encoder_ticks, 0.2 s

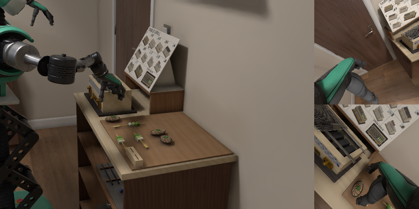R joints 88 73 -92 126 53 -64 58, 464 -234 938, -4 -3 -100, 100 5 -4, 84, tips 15 -3 124, 24 96 126, 6 96 125, -10 40 66, -21 39 60. L joints 78 111 -45 108 104 -78 3, 363 497 1189, 0 0 -100, -100 0 0, 96, tips 15 12 123, 21 -106 124, 4 -106 125, -13 -107 122, -28 -104 102. Torso joints 272. Base. Camera -257 -1741 1525, 51 79 -34, 85 -53 5
3047,2877,1003,3478,2651,1314,2712,84,15,-3,124,24,96,126,6,96,125,-10,40,66,-21,39,60,2936,3306,1538,3277,3230,1159,2084,96,15,12,123,21,-106,124,4,-106,125,-13,-107,122,-28,-104,102,272,0,0,2048

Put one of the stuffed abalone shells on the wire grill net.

2982,2892,980,3473,2529,1339,2853,84,15,-3,124,24,96,126,6,96,125,-10,40,65,-21,39,60,2936,3306,1538,3276,3230,1159,2084,96,15,12,123,21,-106,124,4,-106,125,-13,-107,122,-28,-104,102,272,0,0,2048
